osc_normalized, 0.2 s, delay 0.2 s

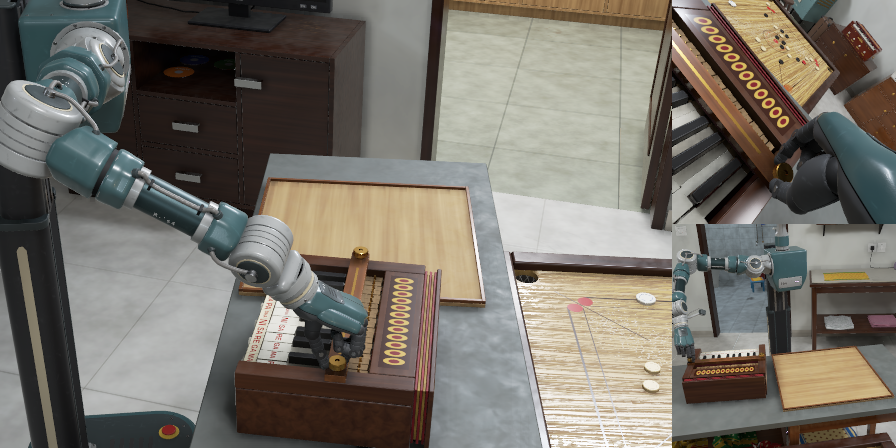R 417 -560 146, 1 -1 -100, 100 9 1, 6, tips 13 31 124, 20 60 125, 6 45 69, -10 42 62, -22 41 56. Base. Camera 258 -1616 960, 13 86 -49, 99 -13 2

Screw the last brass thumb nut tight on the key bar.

[0.000, 0.000, 0.000, 0.000, 0.000, 0.000, 0.78, -0.021, -0.110, 0.019, -0.019, 0.104, 0.024, 0.000, 0.000, 0.000, 0.000, 0.000, 0.000, 0.000, 0.000, 0.000, 0.000, 0.000, 0.000]
